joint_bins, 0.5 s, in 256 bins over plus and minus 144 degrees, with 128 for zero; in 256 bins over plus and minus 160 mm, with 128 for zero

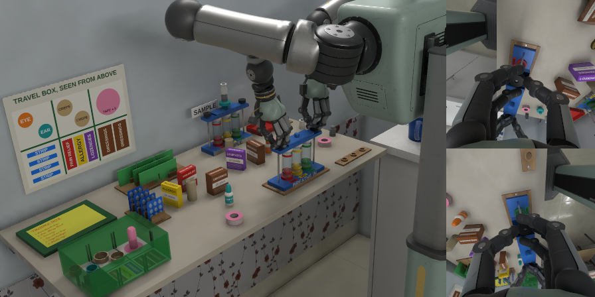R joints 101 34 -113 123 -62 4 2, 394 -91 1062, -9 16 -98, -99 7 10, 19, tips 0 -11 142, 23 2 141, 0 26 147, -23 3 141. L joints 106 30 -119 124 -56 5 7, 393 81 1061, -8 -16 -98, 99 11 -10, 19, tips 0 13 142, 23 -4 141, 0 -25 147, -23 -3 141. Torso joints 901. Base. Camera -643 1193 1759, 68 -59 -42, -68 -73 -6

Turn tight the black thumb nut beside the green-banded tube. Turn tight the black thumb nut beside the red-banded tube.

127 130 129 132 128 122 154 9 128 129 128 128 127 128 128 126 128 128 127 128 130 124 126 124 128 134 104 9 128 128 128 128 129 128 128 130 127 128 128 128 127 128 128 128
